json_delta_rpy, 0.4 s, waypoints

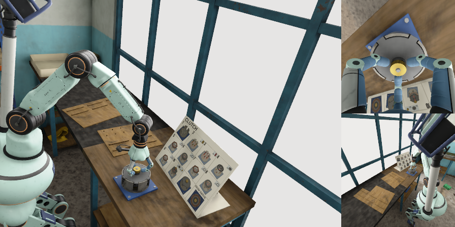R 350 -337 84, -3 -1 -100, 89 46 -3, 41, tips 0 -28 133, 25 14 133, -24 14 133. Base. Camera -154 -1129 922, 56 68 -48, 81 -56 15

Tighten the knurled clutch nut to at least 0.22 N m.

{"arm": {"position": {"x": 0.2, "y": 0.0, "z": 0.0}, "rotation": {"roll": 0.3, "pitch": -0.1, "yaw": 48.3}, "thumb": {"thumb_x": 0.0, "thumb_y": 0.0, "thumb_z": -0.7}, "index": {"index_x": 0.3, "index_y": 0.1, "index_z": 0.1}, "middle": {"middle_x": 0.0, "middle_y": -0.1, "middle_z": -0.4}}, "base": {"forward": 0.0, "left": 0.2, "turn_left": 0.0}}
